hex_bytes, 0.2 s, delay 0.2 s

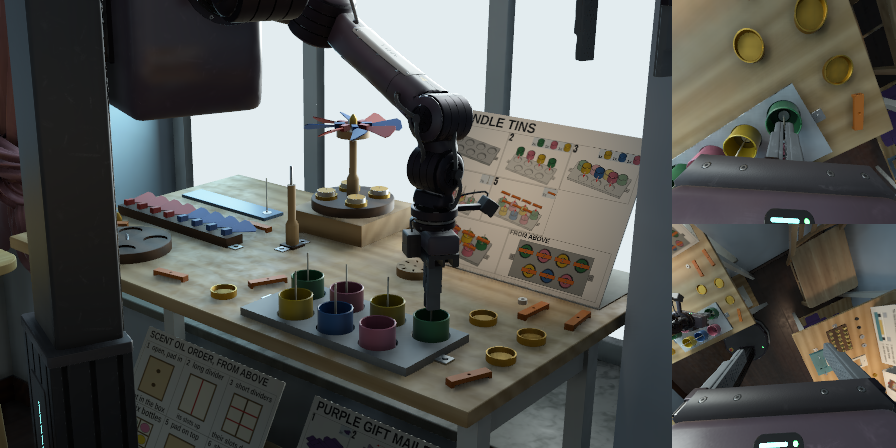R 310 170 1108, 0 100 0, 47 0 -88, 110. L 146 594 1449, 0 100 0, 20 0 -98, 2. Base. Camera 665, 0 31 95, 100 0 0

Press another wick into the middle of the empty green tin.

808803803800800800000806801806800800800D17800800800
